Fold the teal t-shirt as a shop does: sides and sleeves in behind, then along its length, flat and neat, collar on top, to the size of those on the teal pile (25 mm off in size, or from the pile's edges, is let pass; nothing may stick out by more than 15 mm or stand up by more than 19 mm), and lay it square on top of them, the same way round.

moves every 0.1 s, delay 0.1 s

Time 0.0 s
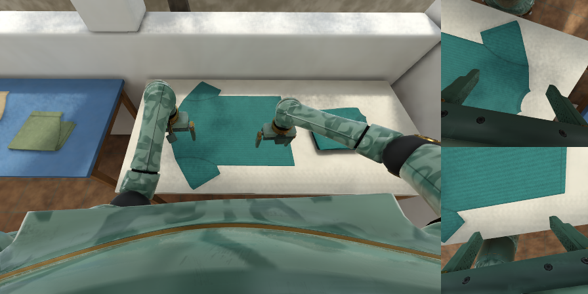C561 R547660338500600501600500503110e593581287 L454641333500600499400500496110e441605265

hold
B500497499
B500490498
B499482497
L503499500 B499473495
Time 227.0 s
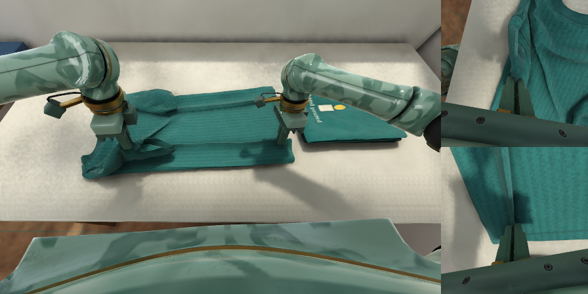C561 R541620319501596473493527596002e600563291 L432600306489598481483517597004e375543283

R500500504497500499500 L491501516497498498500
R499500505496499500500 L490503517498499497500
R499500505496499500500 L490504518498499497500
R499500505497500500500 L490505519497498497500
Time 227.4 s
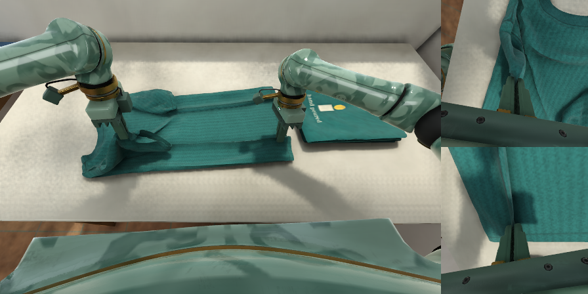C561 R541620321502595468492532594002e597563293 L428601313493597477482522596004e375544282

R500500505497500499500 L491506520497499497500
R500500505497499499500 L491507519497499498500
R500500505497499500500 L491507517498498498500
R500500504496500500500 L492507515498498497500
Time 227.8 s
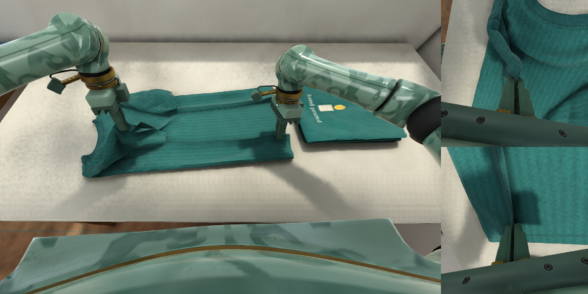C561 R541621324503593463492537593002e594563296 L424604322498596471480528594004e377546284

R500500504496500500500 L492507514498499497500
R499500504497500499500 L493508513498499498500
R499501503498500499500 L494510512498499499500
R500501503498500500500 L494511512498500499500
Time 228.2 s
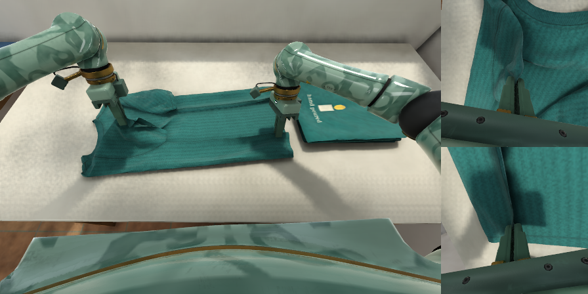C561 R541621326504591458492542591002e590562298 L421608328502595468480532592004e379549286

R500501504498500500500 L494512512499500498500
R500501504498500500500 L494514511499499498500
R499501503498500500500 L495514510498500499500
R500501503498500500500 L495513510498500499500
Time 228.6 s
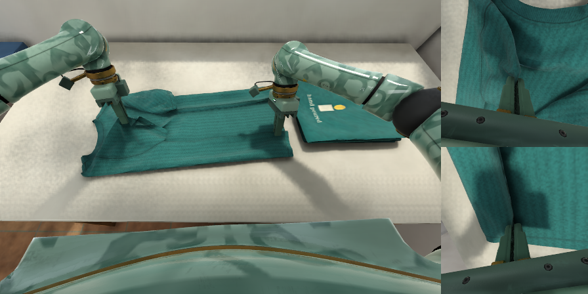C561 R541622327504589455492545589002e588562299 L418614334505593465480536591004e383552288

R500501503498500499500 L496513509
R499500503498500499500 L496511507499499499500
R499500502498500500500 L497509506498499498500
R501500501498500500500 L498507504
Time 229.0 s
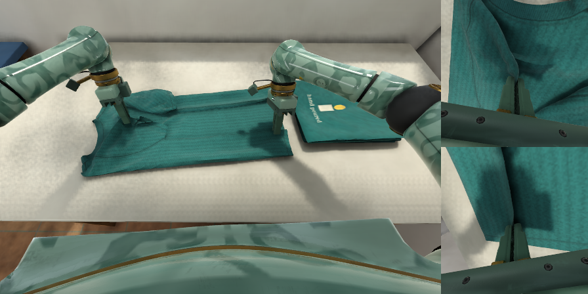C561 R540622329504588453492548588002e585562301 L416619337507592462480539590004e388555291

R501500500498500500500 L499504501499500499500
R500500499 L500501500
hold
hold
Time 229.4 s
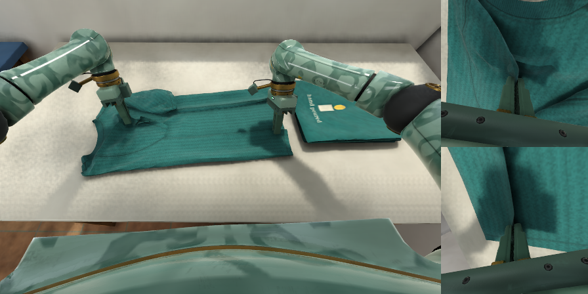C561 R541622329504587451492549587002e584562301 L416621338509591460481540589004e390557292

hold
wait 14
R500499501504500500510 L500500501502500501510
R500499502509500501518 L500501502505500501518
R500499502511499501500 L500501502507500501500
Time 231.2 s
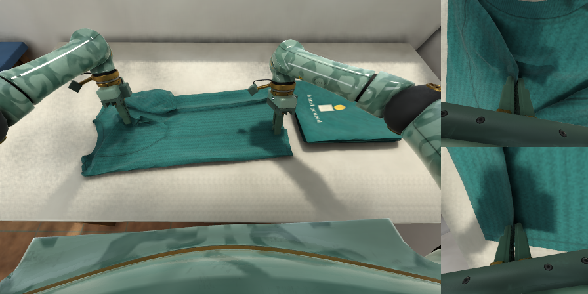C561 R540622329504588453492547588013e585562301 L416621339508592462480539590004e390557292

R500499503512500501503 L501500503507500501504
R500500504511500501500 L500501504508501502500
R500501504510500501503 L500501505509501502504
R500501504510500501500 L499501506509501502500
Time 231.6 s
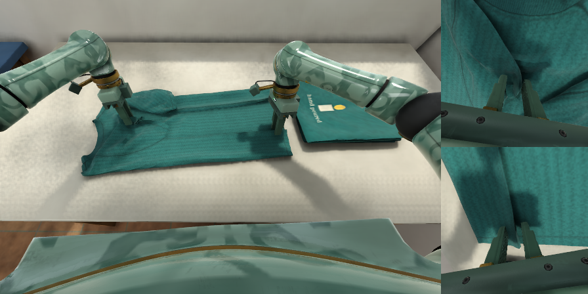C561 R540622331503595469491531595023e590563297 L416622340506596472480529594026e387557289

R499501505511500502504 L500501506509502502504
R499501506511500502500 L500501507509502502500
R500501506510500501500 L499500507508501501500
R499501507508500501500 L499500506507501501500
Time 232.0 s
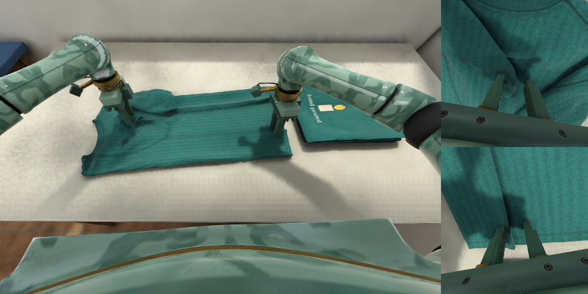C561 R540623333501599485491515598030e594565294 L416623343502599485482515597034e384558287

R499500507506500501500 L499499506506502501500
R499500508504500500500 L500499506505502501500
R500500509504500500500 L500499506504501501500
R499500509505500500500 L499499506504501501500
